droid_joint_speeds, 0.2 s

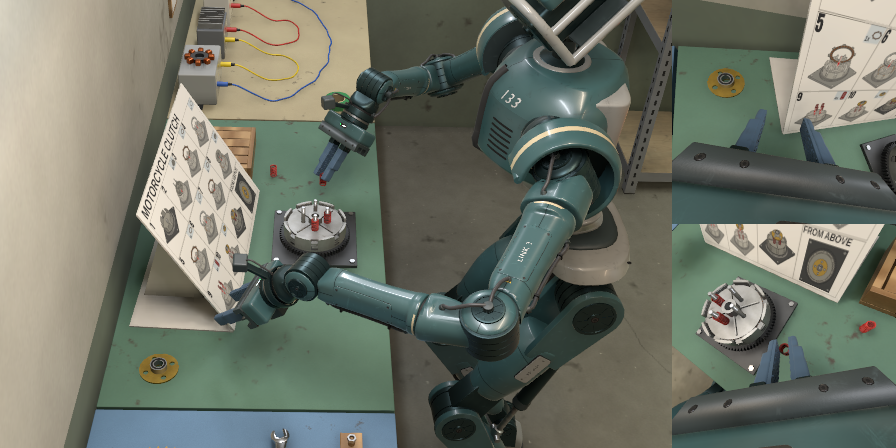R joints 27 44 -37 127 -134 73 14, 443 -123 79, 49 43 -76, 66 -75 0, 14. L joints 60 60 -69 92 -107 38 11, 606 285 84, 65 -35 -67, -38 -92 10, 48. Torso joints 377. Base. Camera 465 1459 1236, -3 -77 -63, -100 1 3

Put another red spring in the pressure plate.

[0.60, -0.61, -0.27, -0.11, -0.07, 0.55, 0.18, 0.90, 0.13, -0.35, -0.08, -0.91, 0.17, -0.15, -0.40, 0.56, -0.002, 0.000, 0.000, 0.00]
